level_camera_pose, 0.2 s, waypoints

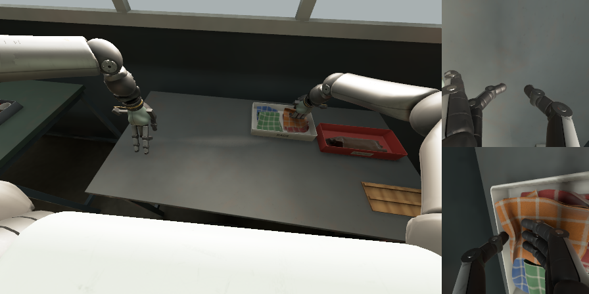R 418 573 627, 7 85 52, -12 53 -84, 22, tips 0 -21 145, 23 19 146, 0 19 146, -23 19 147. L -294 488 401, 0 100 1, 13 -1 99, 30, tips 0 25 145, 23 -95 136, 0 -23 147, -23 -102 129. Base. Head 5 56. Camera 1443, 0 83 56, 100 0 0
R605643407507585552488553416022t500500500i500500500m500500500r500500500 L427622350500600501513499599030t500500500i500500500m500500500r500500500 B500500500 E500500

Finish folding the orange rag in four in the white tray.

R605643408508584554489555417022t500500501i500501500 Li500496496
